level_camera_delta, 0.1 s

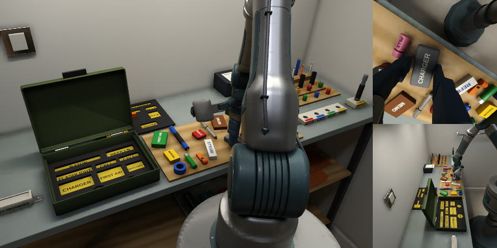R 178 682 864, -4 100 -4, -75 -5 -66, 52. Base. Camera 1572, 1 57 82, 100 -2 0

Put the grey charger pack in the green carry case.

R500500500500500500492 B500500500
